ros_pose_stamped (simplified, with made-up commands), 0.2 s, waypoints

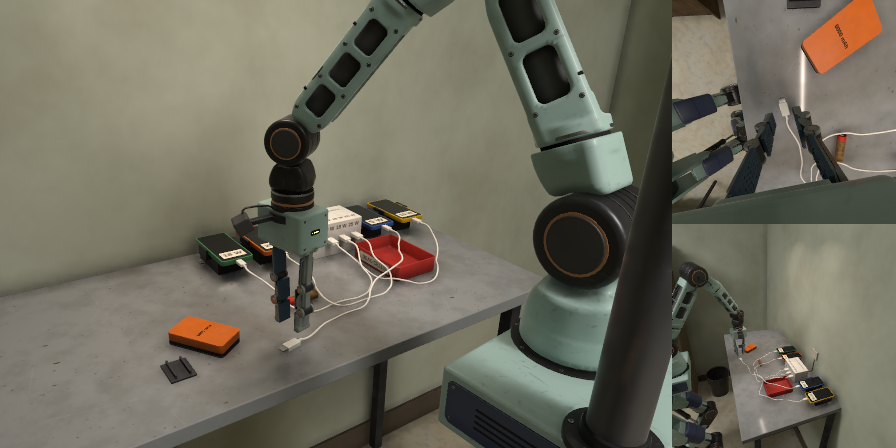R 407 154 865, 0 0 -100, 99 13 0, 32. Base. Camera -223 608 1316, 71 -61 -36, -64 -77 3
pose: {position: {x: 0.4071, y: 0.1537, z: 0.8646}, orientation: {x: -0.658, y: -0.753, z: -0.002, w: 0.001}}
gripper: {position: 0.0316}
base: {forward: 0.0000, left: 0.0000, turn_left: 0.000}

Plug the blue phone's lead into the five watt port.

pose: {position: {x: 0.4072, y: 0.1527, z: 0.8466}, orientation: {x: -0.658, y: -0.753, z: -0.002, w: 0.001}}
gripper: {position: 0.0256}
base: {forward: 0.0002, left: 0.0000, turn_left: 0.000}
